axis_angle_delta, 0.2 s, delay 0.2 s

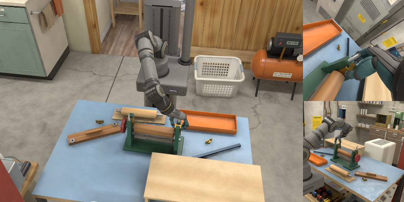R 549 170 1018, -1 0 -100, 3 100 0, 24, tips 13 20 104, 21 57 106, 6 58 105. Base. Camera 1471 199 2024, -72 -12 -68, -16 99 0

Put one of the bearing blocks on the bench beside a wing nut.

position: 0.0 0.0 4.4; gripper: 0.9; thumb: 0.1 1.3 -0.3; index: -0.1 -1.0 -0.3; middle: 0.0 -0.6 -0.2
base: 0.0 0.0 0.0
